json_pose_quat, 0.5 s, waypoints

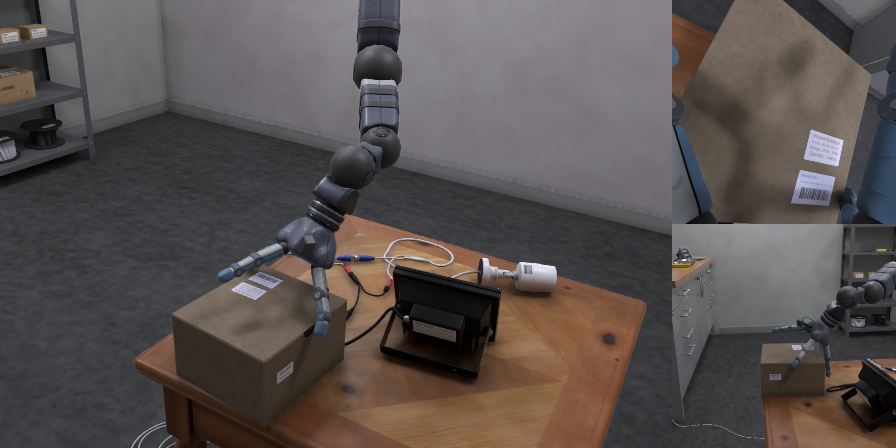R 520 126 106, 56 -21 -80, -36 -93 -1, 150, tips 0 -112 127, 115 0 129, 0 112 130, -115 0 129. Camera 1224 639 678, -78 -45 -44, -52 86 4
{"arm": {"position": [0.520, 0.126, 0.106], "rotation": [0.052, 0.932, -0.176, 0.311], "gripper": 0.150, "thumb": [0.000, -0.112, 0.127], "index": [0.115, 0.000, 0.129], "middle": [0.000, 0.112, 0.130], "ring": [-0.115, 0.000, 0.129]}}

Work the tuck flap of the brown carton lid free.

{"arm": {"position": [0.520, 0.126, 0.102], "rotation": [0.061, 0.932, -0.175, 0.312], "thumb": [0.000, -0.114, 0.127], "middle": [0.000, 0.115, 0.128]}}
